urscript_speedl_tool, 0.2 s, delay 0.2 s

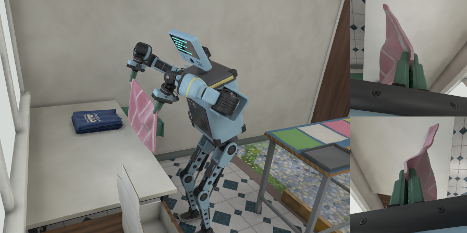R -250 537 1753, -29 93 -22, 82 36 44, 3. L -71 588 1379, -39 92 0, -81 -35 -46, 3. Base. Camera 1769, 2 40 91, 100 -6 0

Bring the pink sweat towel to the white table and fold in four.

speedl(in_tool([0.002, 0.024, 0.039, 0.00, 0.02, 0.13]), a=5) # right
rq_move(253) # right
speedl(in_tool([0.012, 0.008, -0.024, 0.02, 0.23, 0.13]), a=5) # left
rq_move(255) # left
set_base([0.000, 0.000, 0.00])
